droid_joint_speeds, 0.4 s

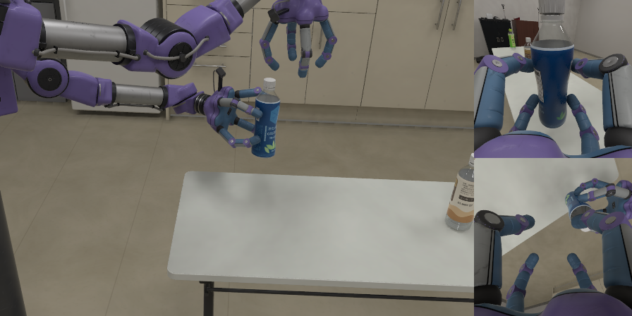R joints 67 -6 51 61 -155 7, 773 -192 396, 5 -2 -100, 47 88 1, 90, tips 0 -55 179, 55 0 179, 0 55 179, -55 0 179. L joints 33 -10 42 110 -73 52, 739 -115 205, 36 -93 2, -62 -22 75, 83, tips 0 51 179, 51 -1 178, 1 -51 178, -51 0 178. Camera -117 -1163 883, 51 69 -51, 82 -58 4

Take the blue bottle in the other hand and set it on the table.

[0.00, 0.00, 0.00, 0.00, 0.01, 0.00, 0.54, 0.000, 0.000, 0.000, 0.000, 0.000, 0.000, 0.000, 0.000, 0.000, 0.000, 0.000, 0.000, -0.28, 0.01, 0.19, 0.02, -0.05, -0.13, 0.65, 0.000, 0.000, 0.000, 0.000, 0.000, 0.000, 0.000, 0.000, 0.000, 0.000, 0.000, 0.000]
